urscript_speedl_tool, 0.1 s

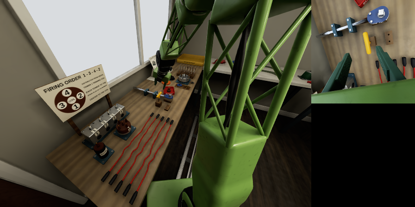R 31 396 681, -9 93 37, 88 25 -42, 60. Base. Head -4 40. Camera 605, 0 64 77, 100 0 0

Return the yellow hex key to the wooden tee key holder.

halt
